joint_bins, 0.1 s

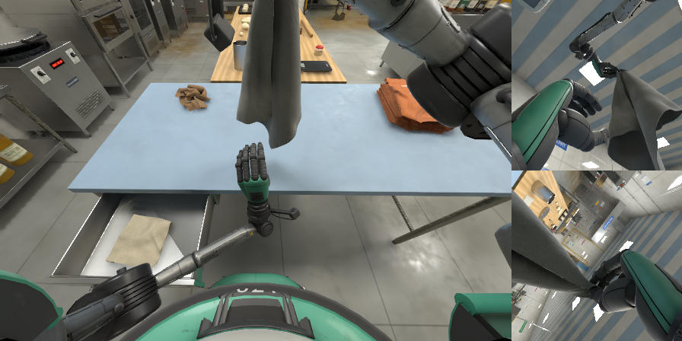R joints 100 12 -67 104 5 -104 -24, 532 -24 1361, 68 -74 1, 74 68 0, 0, tips 16 44 122, 21 58 125, 4 55 124, -13 53 122, -28 55 109. L joints 19 9 -62 79 -136 -91 128, 429 -8 1006, 91 5 42, 42 -11 -90, 30, tips 15 -24 124, 21 -69 125, 4 -70 125, -13 -71 122, -27 -72 109. Torso joints 287. Base. Head 0 48. Camera 113 0 1334, 61 0 -80, 0 -100 0

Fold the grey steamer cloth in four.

126 128 126 129 127 128 130 0 128 128 128 128 128 128 128 128 128 128 128 128 128 128 128 129 124 127 118 125 124 127 81 128 128 128 128 128 128 128 128 128 128 128 128 128 128 128 132 128 128 128 128 128
